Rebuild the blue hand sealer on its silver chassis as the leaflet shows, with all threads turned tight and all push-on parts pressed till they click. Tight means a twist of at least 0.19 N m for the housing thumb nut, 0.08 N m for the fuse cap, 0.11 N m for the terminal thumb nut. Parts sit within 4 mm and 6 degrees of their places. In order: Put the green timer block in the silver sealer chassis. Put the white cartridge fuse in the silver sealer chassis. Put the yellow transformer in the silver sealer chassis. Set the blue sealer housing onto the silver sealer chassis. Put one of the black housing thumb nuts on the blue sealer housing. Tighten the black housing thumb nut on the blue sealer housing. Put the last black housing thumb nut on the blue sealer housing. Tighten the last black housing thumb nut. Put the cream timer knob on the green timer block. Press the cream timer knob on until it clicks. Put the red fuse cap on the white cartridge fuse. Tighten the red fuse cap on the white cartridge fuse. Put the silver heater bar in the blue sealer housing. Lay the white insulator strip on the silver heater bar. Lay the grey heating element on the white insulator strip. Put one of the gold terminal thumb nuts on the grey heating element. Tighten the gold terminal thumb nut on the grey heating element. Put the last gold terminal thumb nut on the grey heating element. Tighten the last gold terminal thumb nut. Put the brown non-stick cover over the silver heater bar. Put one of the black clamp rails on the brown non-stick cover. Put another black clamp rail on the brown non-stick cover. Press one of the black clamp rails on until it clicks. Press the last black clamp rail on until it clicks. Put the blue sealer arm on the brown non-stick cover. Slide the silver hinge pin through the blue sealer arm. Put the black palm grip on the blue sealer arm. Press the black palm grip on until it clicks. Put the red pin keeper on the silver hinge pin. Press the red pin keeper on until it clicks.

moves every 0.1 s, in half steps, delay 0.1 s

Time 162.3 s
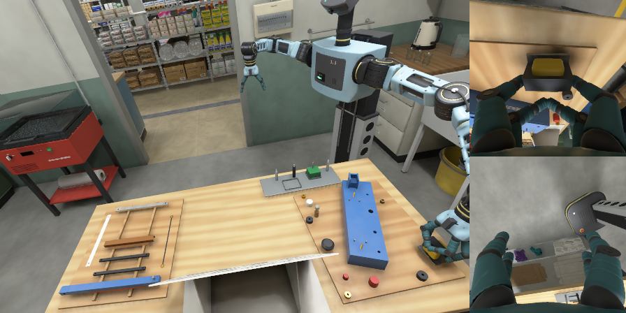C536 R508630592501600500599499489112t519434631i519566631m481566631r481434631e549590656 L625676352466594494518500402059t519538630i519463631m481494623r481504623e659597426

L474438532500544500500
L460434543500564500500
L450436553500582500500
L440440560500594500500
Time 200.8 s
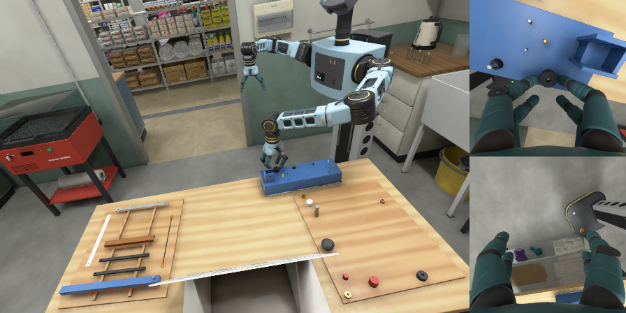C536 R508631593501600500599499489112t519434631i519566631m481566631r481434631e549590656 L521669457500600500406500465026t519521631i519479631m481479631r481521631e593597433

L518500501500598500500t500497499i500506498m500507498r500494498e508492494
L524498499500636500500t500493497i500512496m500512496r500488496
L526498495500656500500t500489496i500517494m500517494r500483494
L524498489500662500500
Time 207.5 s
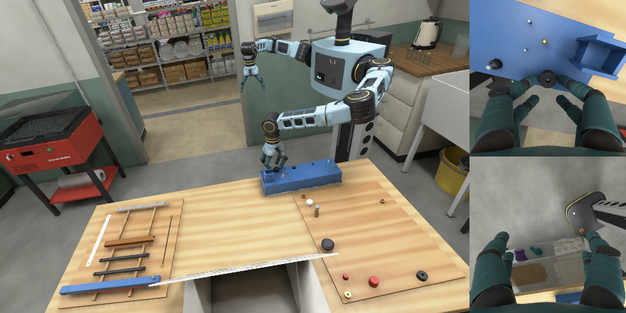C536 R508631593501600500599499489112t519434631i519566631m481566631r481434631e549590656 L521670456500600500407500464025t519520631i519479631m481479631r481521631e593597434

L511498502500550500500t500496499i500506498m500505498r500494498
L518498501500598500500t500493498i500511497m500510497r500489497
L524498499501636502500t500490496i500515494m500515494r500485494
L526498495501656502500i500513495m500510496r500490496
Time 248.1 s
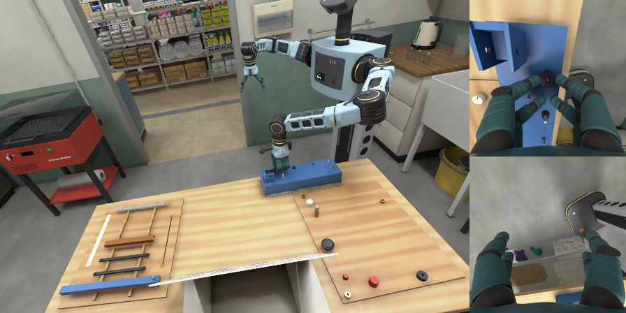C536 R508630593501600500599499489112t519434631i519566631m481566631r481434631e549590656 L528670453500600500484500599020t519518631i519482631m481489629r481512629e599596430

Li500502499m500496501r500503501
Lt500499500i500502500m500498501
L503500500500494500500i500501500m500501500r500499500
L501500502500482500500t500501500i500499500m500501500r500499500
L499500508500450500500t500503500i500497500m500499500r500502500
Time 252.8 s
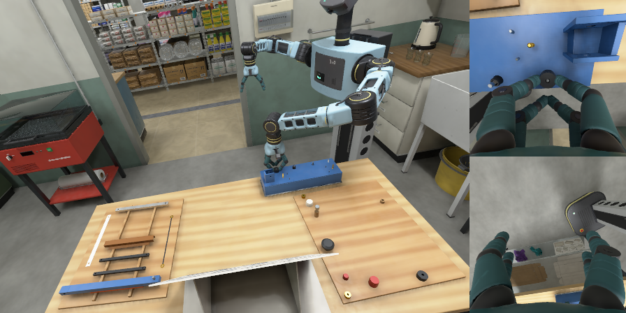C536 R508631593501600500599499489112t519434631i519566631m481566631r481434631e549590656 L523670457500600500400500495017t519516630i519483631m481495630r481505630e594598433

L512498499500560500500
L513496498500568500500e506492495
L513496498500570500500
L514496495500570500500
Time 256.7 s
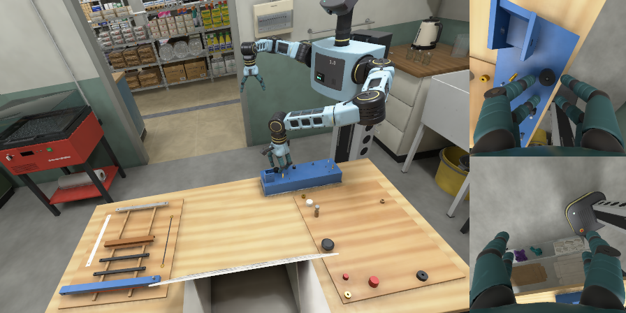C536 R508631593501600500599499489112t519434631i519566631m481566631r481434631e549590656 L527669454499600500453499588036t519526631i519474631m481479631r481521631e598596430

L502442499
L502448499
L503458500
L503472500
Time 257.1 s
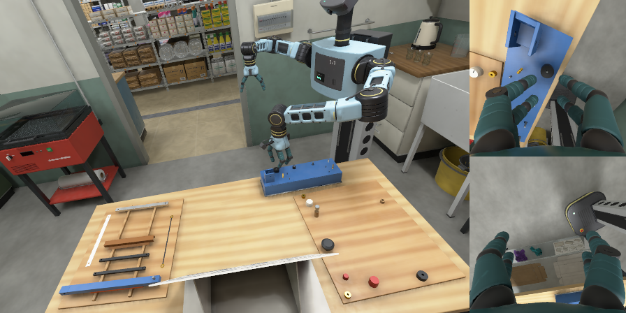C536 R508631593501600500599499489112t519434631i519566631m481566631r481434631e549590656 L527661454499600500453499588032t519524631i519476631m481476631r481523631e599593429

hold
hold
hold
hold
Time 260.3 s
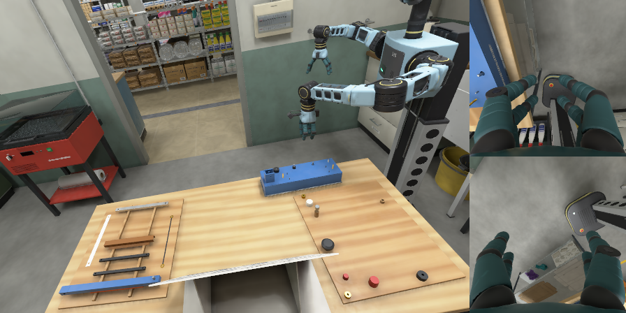C536 R617631624501600500581499442112t519434631i519566631m481566631r481434631e678590662 L567658494500600500502500600032t519524631i519476631m481476631r481523631e617592438

B462532457
B470525466
B479517476
B489509487
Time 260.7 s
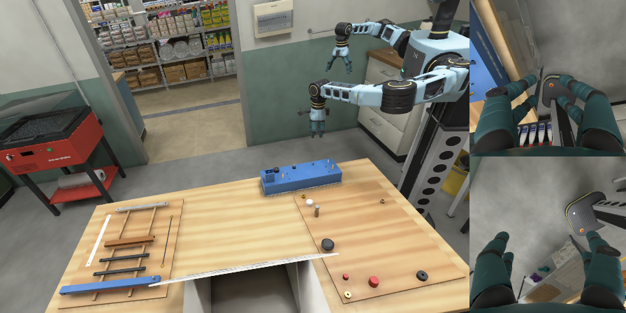C536 R642630618500600500574500433112t519434631i519566631m481566631r481434631e709590648 L577657495500600500514500599032t519524631i519476631m481476631r481523631e620592434

B496508492
B498517485
B498532471
B497546458
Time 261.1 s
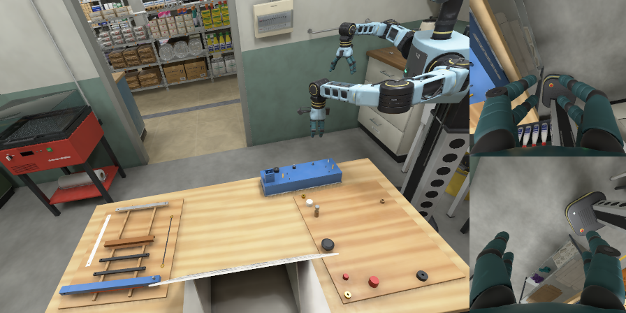C536 R647631618501600499571499430112t519434631i519566631m481566631r481434631e716590642 L576658497500600500518500598032t519524631i519476631m481476631r481523631e619592432

B497553453
B496553453
B497546459
B497532470
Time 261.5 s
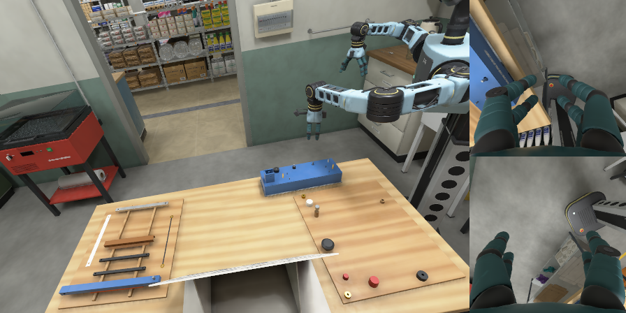C536 R657630602500600500562500421112t519434631i519566631m481566631r481434631e729590621 L571658491500600501530499595032t519524631i519476631m481476631r481523631e606592424

B499515486
hold
hold
hold
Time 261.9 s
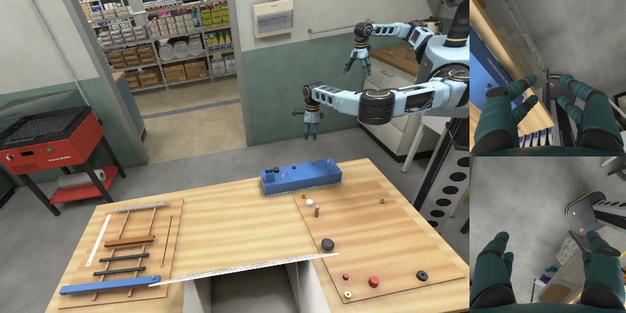C536 R659631599501600500559499419112t519434631i519566631m481566631r481434631e733590612 L570658492500600500534500594032t519524631i519476631m481476631r481523631e600592422

hold
hold
hold
hold
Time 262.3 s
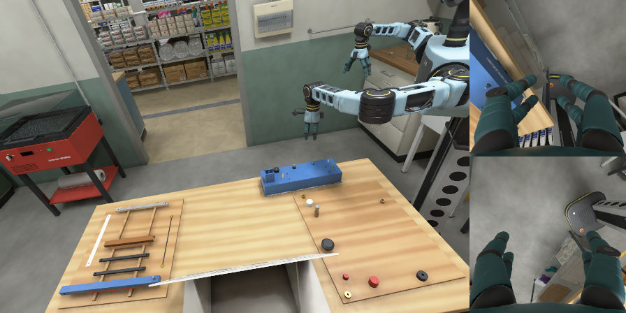C536 R659630599500600500559499419112t519434631i519566631m481566631r481434631e733590612 L570658492500600500534500594032t519524631i519476631m481476631r481523631e600592422

hold
L504498489500494500500t499502500i500498500m500498500r500503500
L508496474500486500500
L513494450500474500500m500498500
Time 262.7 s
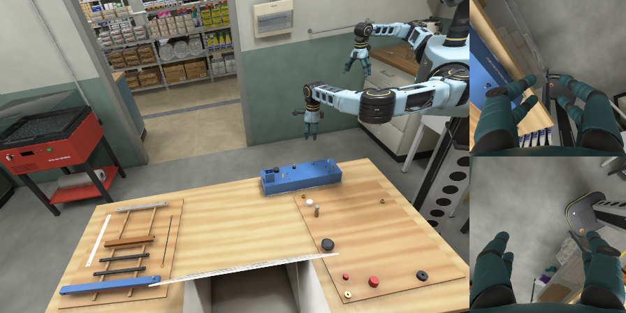C536 R659631600500600500559499419112t519434631i519566631m481566631r481434631e733590612 L570657492500600500533500595034t519525631i519475631m481476631r481525631e600592422

L517492430500462500500
L524490402500446500500
L528488381500434500500
L533486365500422500500
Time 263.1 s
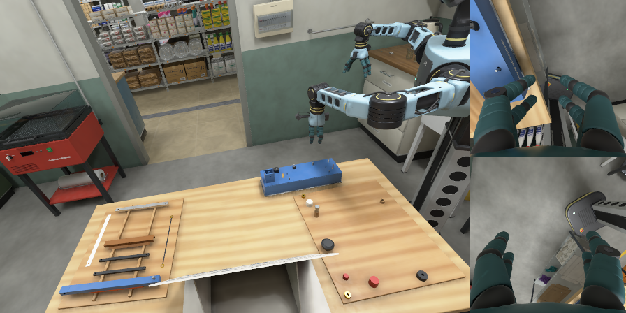C536 R659631600500600499559499419112t519434631i519566631m481566631r481434631e733590612 L573656481499600500512500599036t518526631i519474631m481474631r481526631e603592413

L536486355499418498500
L537486349499414498500
L538486348499414498500
L538488348499412498500
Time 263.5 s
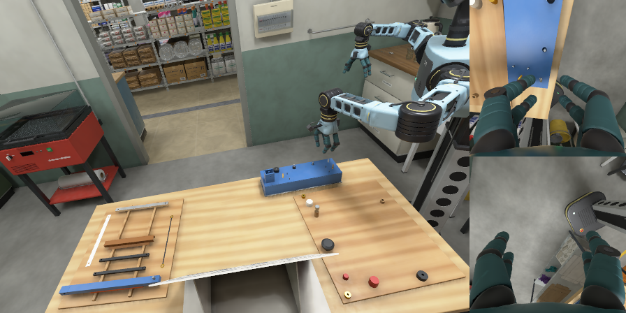C536 R659630599500600499559499419112t519434631i519566631m481566631r481434631e733590612 L578654459499600501469499595036t518526631i519474631m481474631r481526631e614592394

L540490347499412498500
L538492348498412497500
L538494348498414497500
L537496347498414497500e625516446
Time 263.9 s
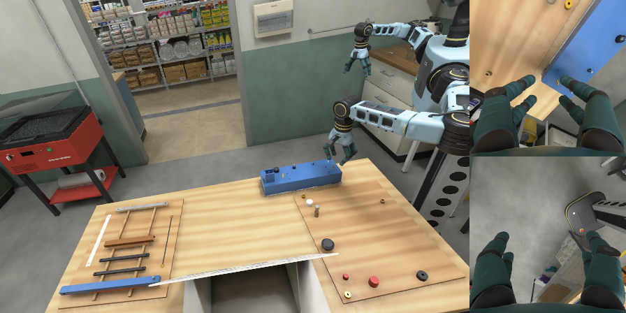C536 R659630599500600500559499419112t519434631i519566631m481566631r481434631e733590612 L583653436499600501429499571036t518526631i519474631m481474631r481526631e632594379

L539498345499412498500e623518457
L540500347499412498500e625520466
L540502347499412498500e618514476
L538506348499414498500e603514487
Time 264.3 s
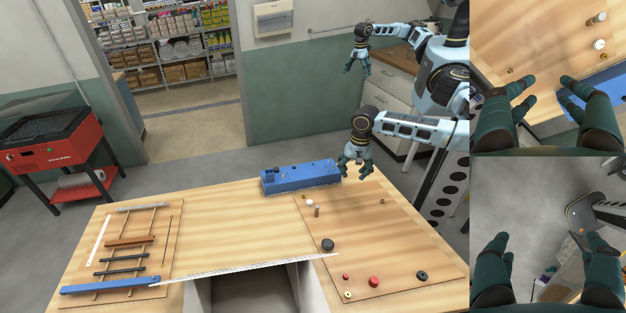C536 R659630599501600500559499419112t519434631i519566631m481566631r481434631e733590612 L589652412499600500405499532036t518526631i519474631m481474631r481526631e651596371

L538512351499414498500e595510493
L537522354499416498500e582510499
L536530358499418498500e571508501
L535540363499422498500e555508503
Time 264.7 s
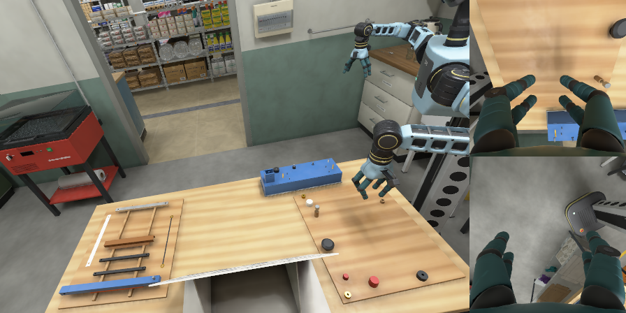C536 R659630599501600500559499419112t519434631i519566631m481566631r481434631e733590612 L595655390500600501401500486036t518526631i519474631m481474631r481526631e667598369

L534546369497426500500e544508505
L533552377497430500500
L531552381497434500500
L530552384497436500500
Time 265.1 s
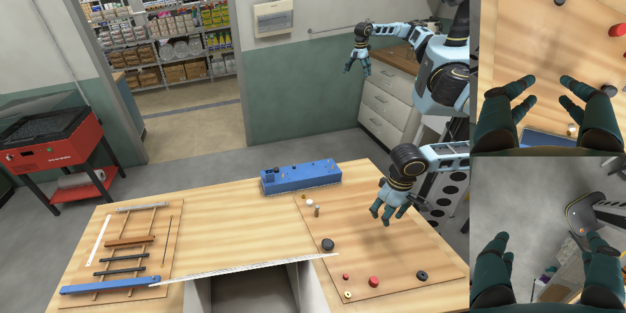C536 R659630599500600500559499419112t519434631i519566631m481566631r481434631e733590612 L600662370500600501414501449036t518526631i519474631m481474631r481526631e675600370

L530552387497436500500e506508501
L530550390497438500500e501516502
L528548394498440501500
L524542406498446501500
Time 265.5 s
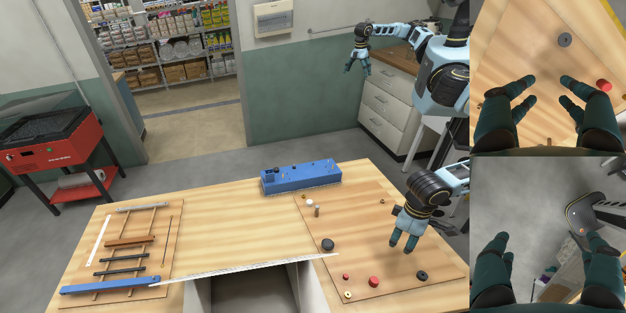C536 R659630599500600500559499419112t519434631i519566631m481566631r481434631e733590612 L604670353501600501436501424036t518526631i519474631m481474631r481526631e677601370

L521538419498454501500
L517528440497464500500
L510518457497476500500
L506510475497486500500
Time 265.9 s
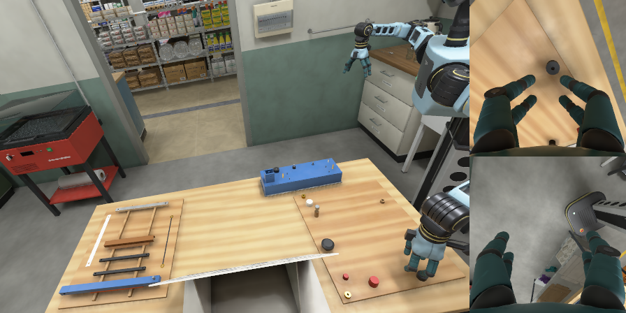C536 R659630599500600500559499419112t519434631i519566631m481566631r481434631e733590612 L607676341500600501456501410036t518526631i519474631m481474631r481526631e675603370

hold
hold
hold
hold
hold
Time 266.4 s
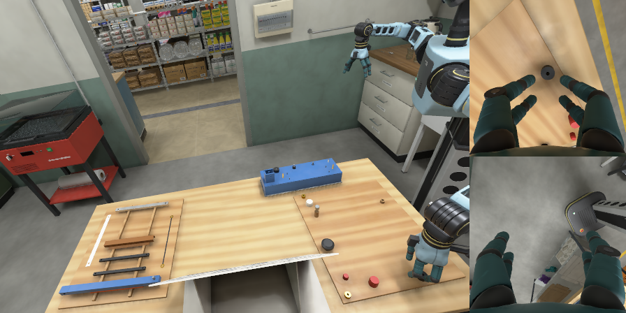C536 R659630599501600500559499419112t519434631i519566631m481566631r481434631e733590612 L607677338500600500460500408036t518526631i519474631m481474631r481526631e674603370

hold
hold
L501498502
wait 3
L501504502
L501508502
L501518502
L501526502501500502500
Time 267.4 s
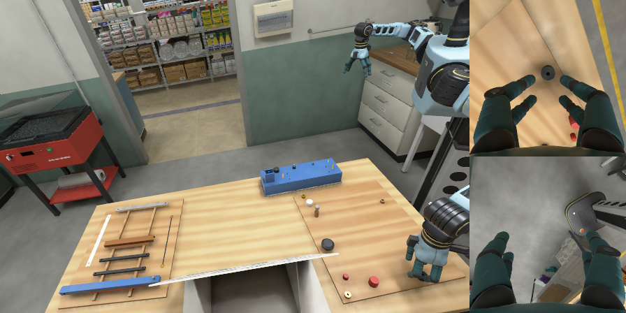C536 R659630599500600500559499419112t519434631i519566631m481566631r481434631e733590612 L607678339500600500460500408036t518526631i519474631m481474631r481526631e674603370

L501530502
L501530502
L501524502
L501516502e496512501
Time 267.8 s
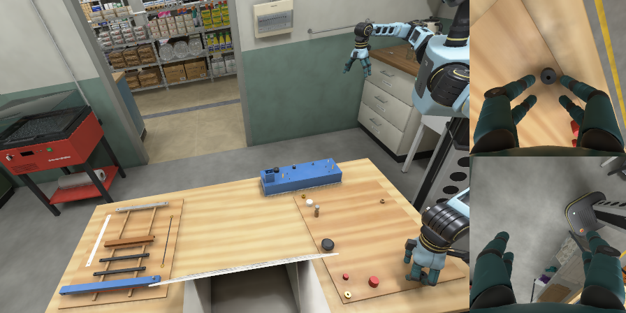C536 R659630599500600500559499419112t519434631i519566631m481566631r481434631e733590612 L607682339500600500460500408036t518526631i519474631m481474631r481526631e673604370

hold
L503504500
hold
hold
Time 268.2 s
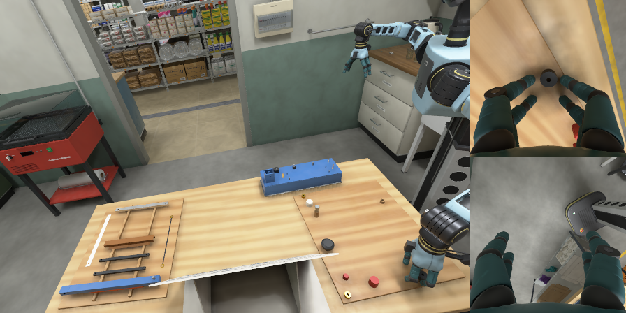C536 R659630599500600500559499419112t519434631i519566631m481566631r481434631e733590612 L607684339500600500460500408036t518526631i519474631m481474631r481526631e673605371

hold
Lt500495500i500505500m500506500r500495500
Lt500489500i500512500m500511500r500489500
Lr500489500
Lt500497500i500505499m500506499r500495499
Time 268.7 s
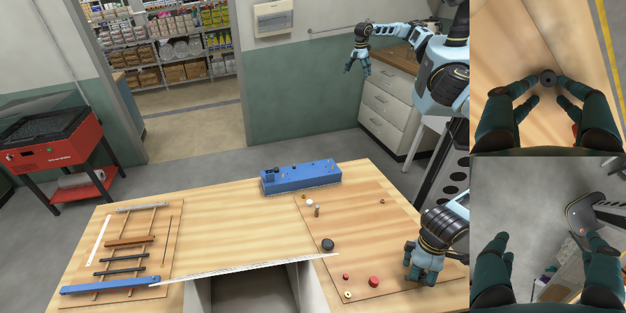C536 R659630599501600500559499419112t519434631i519566631m481566631r481434631e733590612 L607684339500600500460500408023t518519631i519480631m481481631r481520631e673605371

Lt500494497i500512495m500511495r500490496
Lt500488495i500520491m500517492r500483493
Lt500487494i500521491m500517492r500483492
Lt500485494i500522491m500513494r500487494
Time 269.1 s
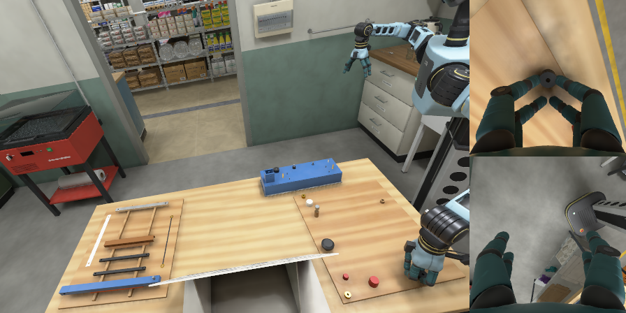C536 R659630599501600500559499419112t519434631i519566631m481566631r481434631e733590612 L607684339500600500460500408019t518517630i519483630m481494626r481507627e673605371

Lt500486495m500509496
Lt500488497i500519493m500506498r500494498
L500494500t500493499i500512496m500500501r500500501
L500488500t500495499i500510497m500498502r500502502
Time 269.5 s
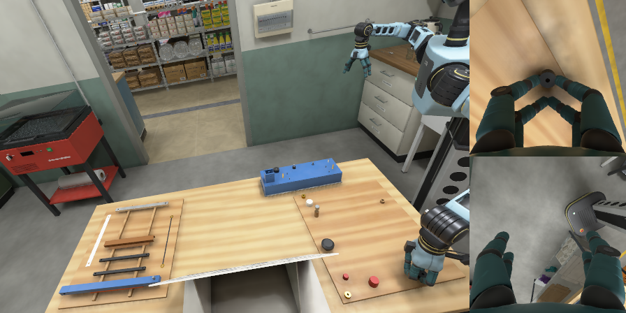C536 R659630599501600500559499419112t519434631i519566631m481566631r481434631e733590612 L607684339500600500460500408019t518517630i519482631m481495626r481507627e673605371

L501476502m500498501r500501501
L501466504t500494498
L500450513500498500500
L497434522
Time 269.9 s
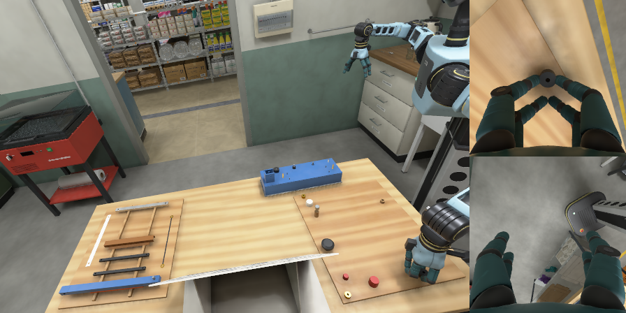C536 R659630599501600500559499419112t519434631i519566631m481566631r481434631e733590612 L607680339500600500460500408020t518517631i519482631m481493628r481509628e673604370

L492416536t500493497i500512496m500501499r500499499e520484500
L490404550500498500500t500491497i500514495m500504498r500497498e520482500
L486398568500498500500t500490496i500516494m500506497r500495497e521484502
L483398580500496500500t500489496i500519493m500507497r500493497e513484500
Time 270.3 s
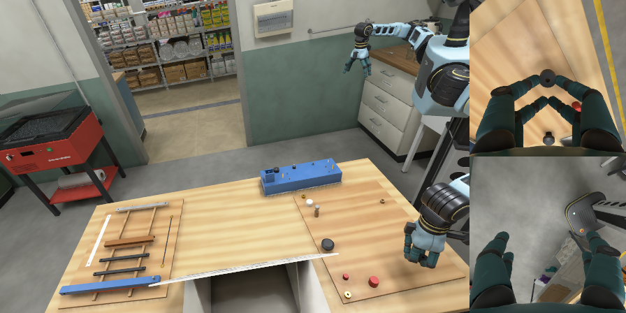C536 R659630599501600500559499419112t519434631i519566631m481566631r481434631e733590612 L606668345499600500461500408019t518517630i519482631m481494627r481508627e677602370

L478408594502496499500t500487495i500521491m500508496r500492496e502486499
L477422605502496499500t500486495i500523490m500510495r500490495e493488498
L474442618502496499500e485490496
L471462627502494499500e475498496
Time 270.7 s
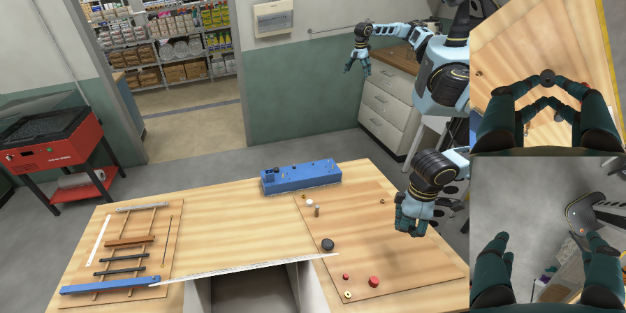C536 R659630599501600500559499419112t519434631i519566631m481566631r481434631e733590612 L602654359499600499463499407018t518516630i519482631m481495627r481507627e678599370

L467478635502494499500
L466490641502494499500
L466496644502494499500
L467498645503494500500e433498498
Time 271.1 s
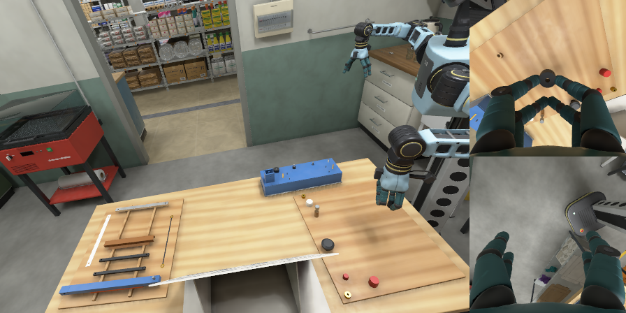C536 R659630599501600500559499419112t519434631i519566631m481566631r481434631e733590612 L597650379500600499466499406018t518516630i519482631m481495627r481507627e674598370

L468498647503494500500e423498501
L467498648503494500500e411496505
L468500647503494500500e403492511
L465500647503494500500e392486516
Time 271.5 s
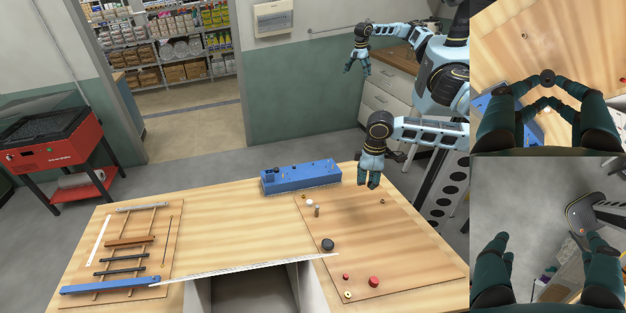C536 R659630599501600500559500419112t519434631i519566631m481566631r481434631e733590612 L591650402500600499469499405018t518516630i519482631m481495627r481507627e662597370

L467500645503494500500e388486527
L467500645503494500500
L468504644503494500500
L469512639503494500500
